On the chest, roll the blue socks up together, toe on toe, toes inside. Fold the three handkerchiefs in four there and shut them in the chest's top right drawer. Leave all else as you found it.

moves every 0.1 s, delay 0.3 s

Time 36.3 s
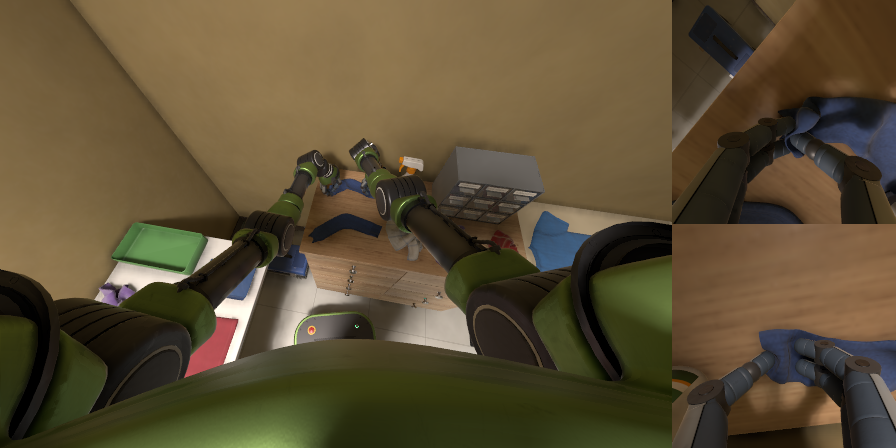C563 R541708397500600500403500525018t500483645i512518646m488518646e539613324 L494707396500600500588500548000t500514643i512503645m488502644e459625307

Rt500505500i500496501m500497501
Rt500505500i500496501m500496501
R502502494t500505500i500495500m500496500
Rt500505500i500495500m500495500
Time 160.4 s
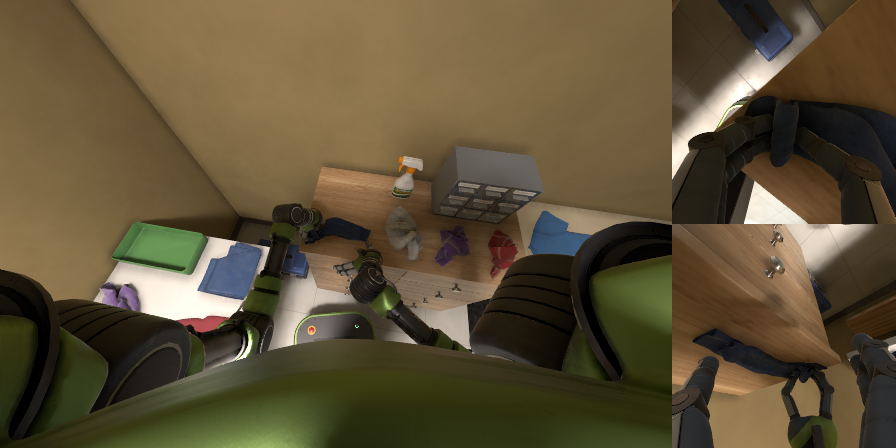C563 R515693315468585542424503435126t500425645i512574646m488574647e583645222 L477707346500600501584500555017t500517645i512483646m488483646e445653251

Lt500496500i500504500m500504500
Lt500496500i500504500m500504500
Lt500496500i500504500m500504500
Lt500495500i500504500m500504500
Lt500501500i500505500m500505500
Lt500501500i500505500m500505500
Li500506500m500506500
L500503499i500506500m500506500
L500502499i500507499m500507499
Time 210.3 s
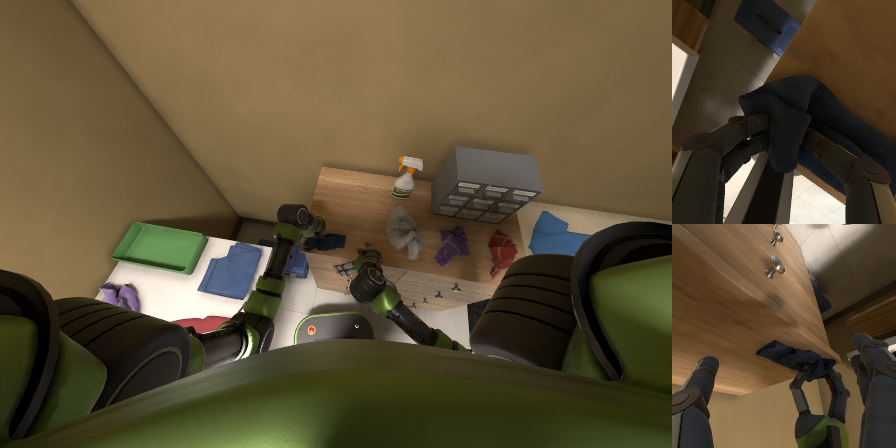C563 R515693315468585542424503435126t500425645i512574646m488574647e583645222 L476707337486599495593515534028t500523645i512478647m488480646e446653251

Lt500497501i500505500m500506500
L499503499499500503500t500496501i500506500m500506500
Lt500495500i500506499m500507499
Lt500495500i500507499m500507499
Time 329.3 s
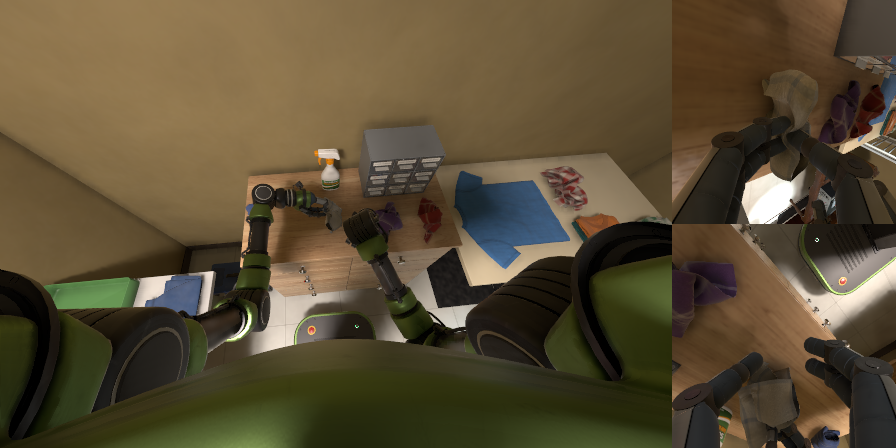C563 R518683332488599508446500416041t500470646i512528647m488528646e558653242 L487688360558581511579441514000t500511645i512498646m488498646e443651265

R492500499497500496500 L480518496501500496500
R492499499497500496500 L479517495501500497500
R492499500498500497500 L479516495501500497500
R492500500498500497500 L479516495
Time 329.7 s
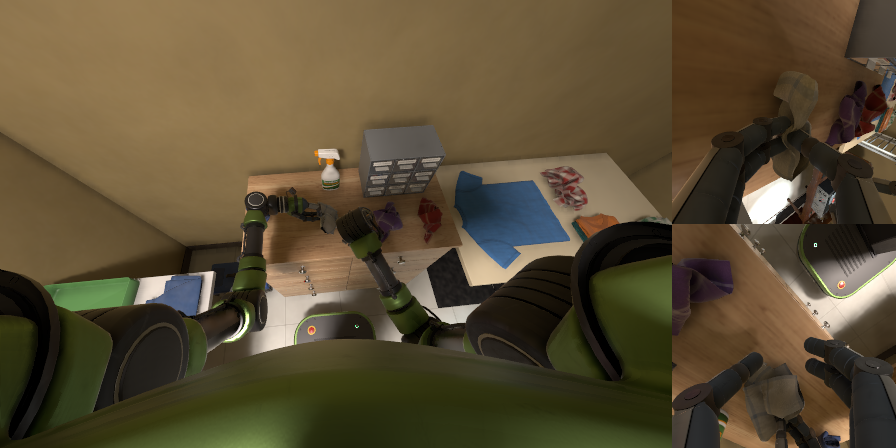C563 R516683332491599506446500416041t500470646i512528647m488528646e556654245 L481694359562577511576437513000t500511645i512498646m488498646e441651265

R492500500498500497500 L480515495500500498500
R492499500498500497500 L481514495500500498500
R492499500498500497500 L481513495500500498500
R493499499498500497500 L482512496500500498500
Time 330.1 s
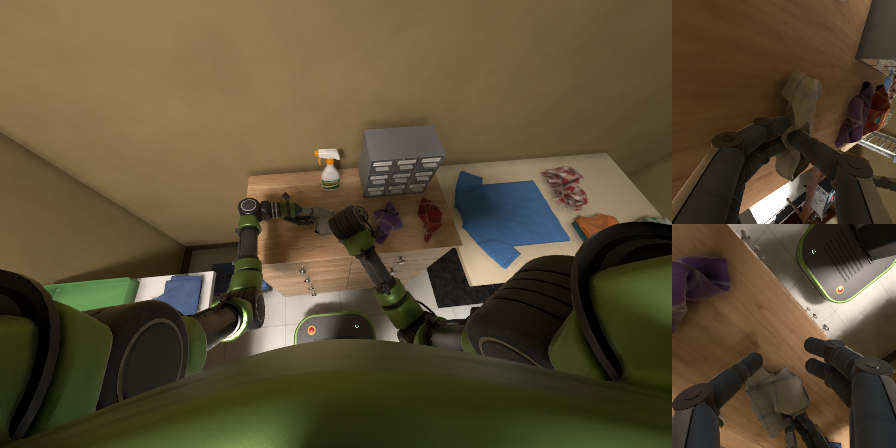C563 R514683333495600503446500416041t500470646i512528647m488528646e554654248 L475699358565575512574434513000t500511645i512498646m488498646e440651265

R494499499 L483510496
R496500499499500498500 L488507497501500499500
hold
hold
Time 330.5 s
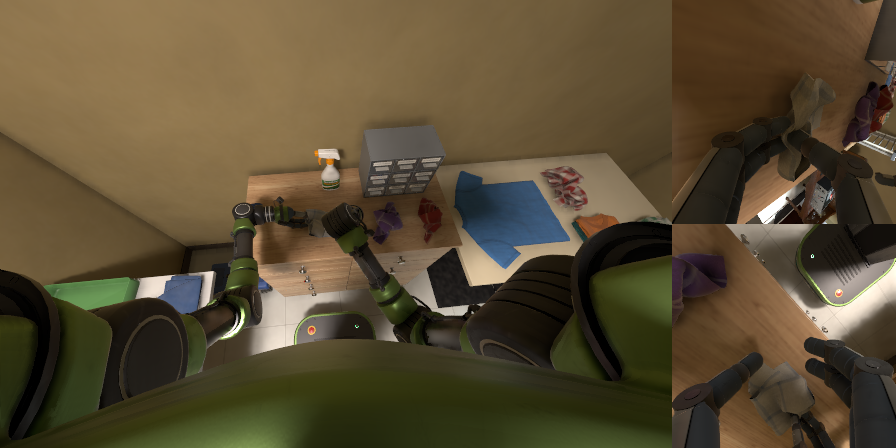C563 R511683333498600501446500416041t500470646i512528647m488528646e552654251 L468704356567573512572432513000t500511645i512498646m488498646e438650266

hold
hold
R495501505499499501500
R489504511498498502500
R483507516497498502500
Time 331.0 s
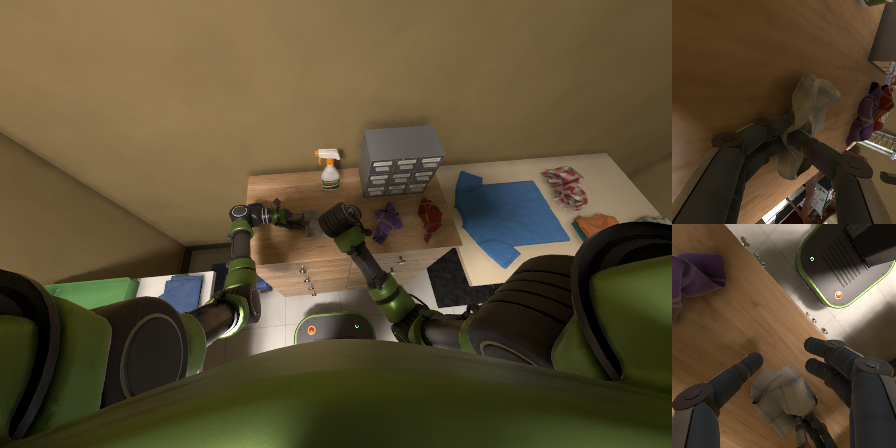C563 R510683333500600500446500416041t500470646i512528647m488528646e551654253 L466705356567573513572432512000t500511645i512498646m488498646e437650267

R481510518496498502500
R481512518495498503500
R482514518495497503500
R483516517495497503500
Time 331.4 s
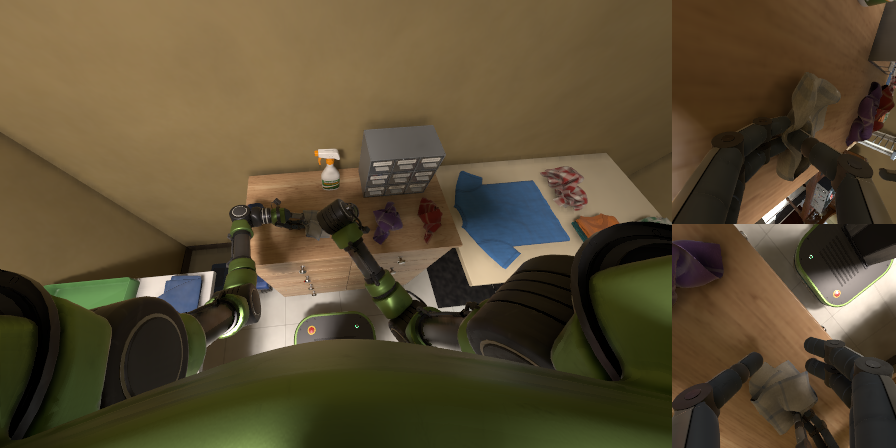C563 R508684335499600498447498415041t500470646i512528647m488528646e549653256 L466705356567573513572432512000t500511645i512498646m488498646e437650267

R484517517496497503500
R485519515495497503500
R488520514496497503500
R490521513496497503500
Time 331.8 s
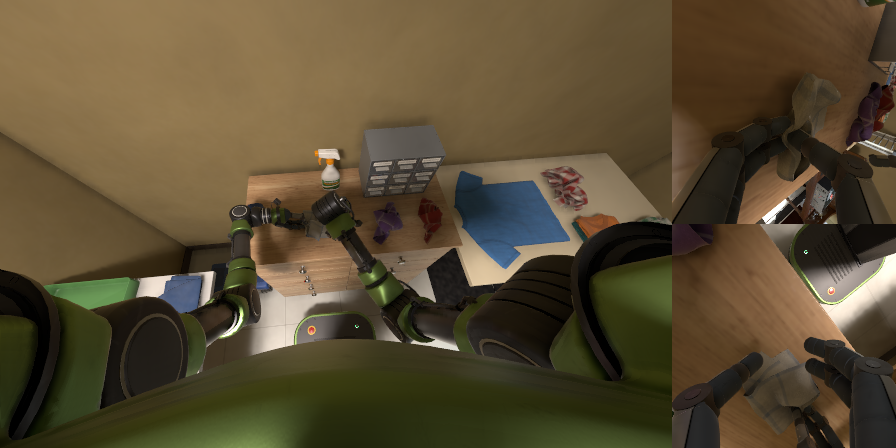C563 R502688341496600493449492414041t500470646i512528647m488528646e544652262 L466705356567573513572432513000t500511645i512498646m488498646e437650267

R493522511496498503500
R494522509
R496523507
R497523506
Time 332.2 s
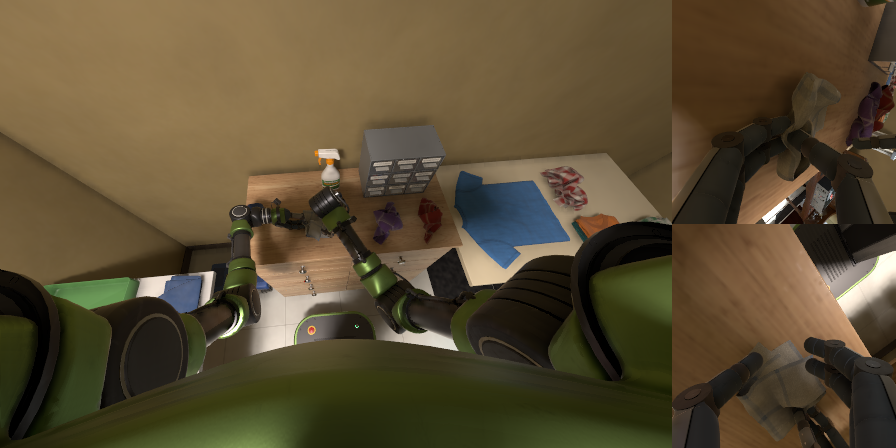C563 R497695346494599487452486413041t500470646i512528647m488528646e541651267 L466705356567573513572432513000t500511645i512498646m488498646e437650267

R499521504
R500515502
hold
R501503500
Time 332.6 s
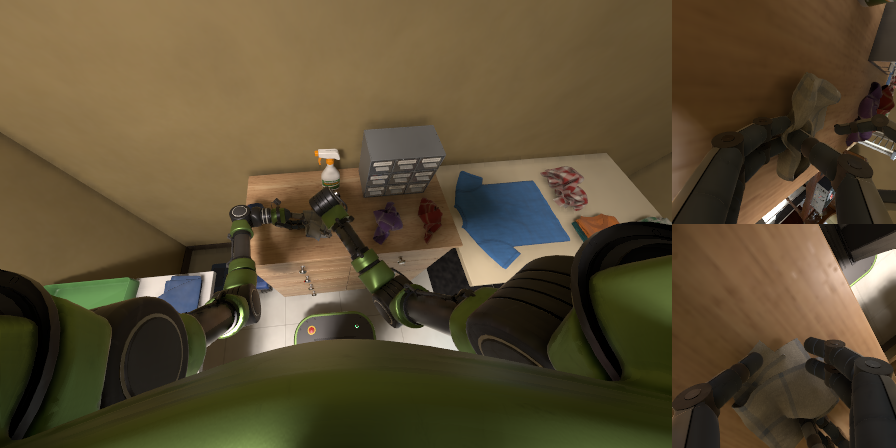C563 R495702349492598484454482413041t500470646i512528647m488528646e540650270 L466705356567573513572432513000t500511645i512498646m488498646e437650267

hold
hold
hold
hold
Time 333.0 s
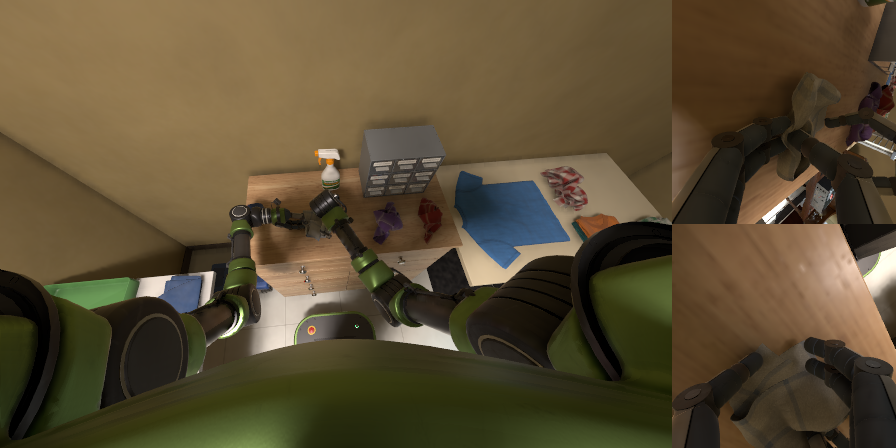C563 R495706350492598485454483413041t500470646i512528647m488528646e539650271 L466705356567573513572432513000t500511645i512498646m488498646e437650267

R500499499
R500500499
hold
R500502499
hold
R500502498
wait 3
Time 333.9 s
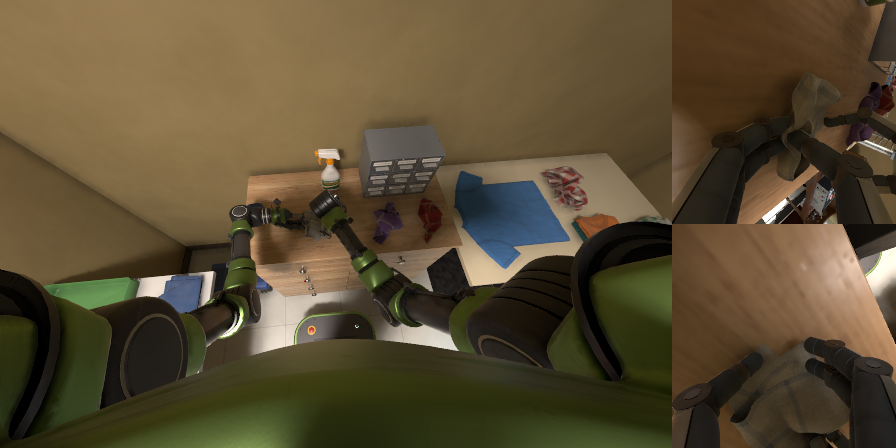C563 R495707350492599485454483413040t500471646i512528647m488528646e539650271 L466705356567573513572432512000t500511645i512498646m488498646e437650267

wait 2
R500502497
R499501495
R498501492
R497500490
R496500489
R495500489
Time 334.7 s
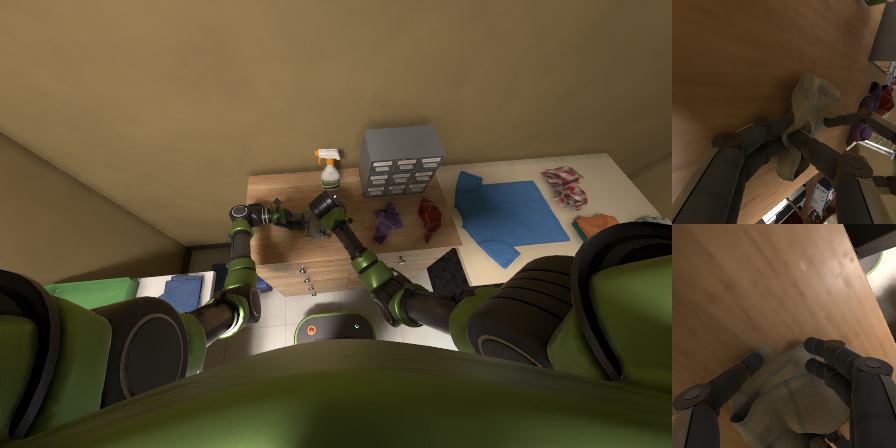C563 R495707350492599485454483413040t500471645i512528647m488528646e539650271 L466705356567573513572432512000t500511645i512498646m488498646e437650267

R495500489
R495499489
R496499489
R496500489
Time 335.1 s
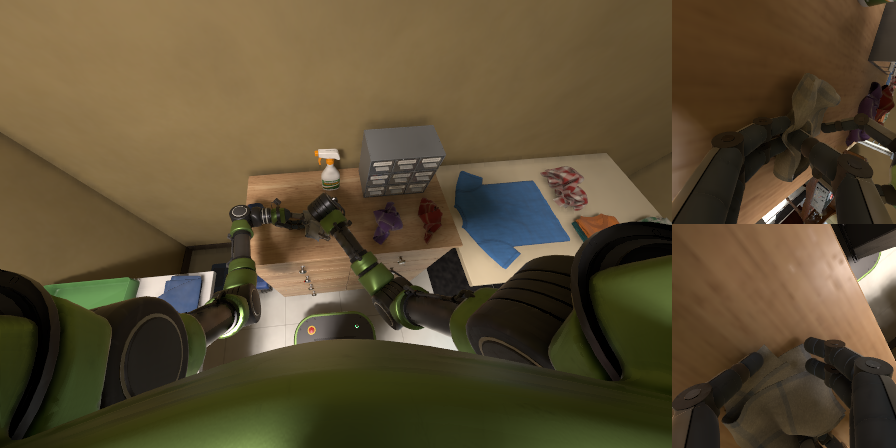C563 R493707347492599485454483413040t500471645i512528647m488528646e540651269 L466705356567573513572432512000t500511645i512498646m488498646e437650267

R497500492
R498500495
hold
hold
